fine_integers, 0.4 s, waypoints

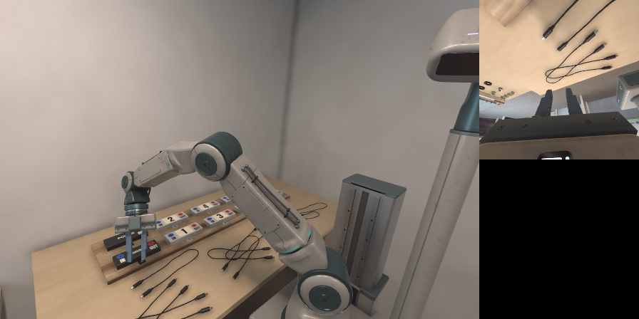R 357 -420 158, 23 51 -83, -91 41 0, 26. Base. Camera 504 187 646, -63 -72 -30, -76 65 4
35692,-42036,15787,-14194,21931,4341,2638,0,0,0

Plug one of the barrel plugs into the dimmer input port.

33874,-46773,10017,-8499,22899,3158,2638,13,0,0
